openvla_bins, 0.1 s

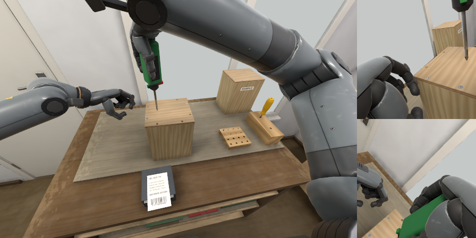R -87 -134 362, 1 71 70, -42 -63 65, 35, tips 10 20 123, 26 70 124, 6 74 124, -15 75 121. L -190 -27 500, 46 62 63, -41 78 -47, 8, tips 17 -30 107, 25 -64 109, 6 -44 75, -13 -40 66. Base. Head -8 43. Camera 574, 0 -73 -68

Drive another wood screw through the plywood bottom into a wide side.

146 124 131 128 128 128 53 128 128 128 128 128 128 128 128 128 128 128 128 128 128 128 128 128 128 21 128 128 128 128 128 128 128 128 128 128 128 128 128 128 128 128 128
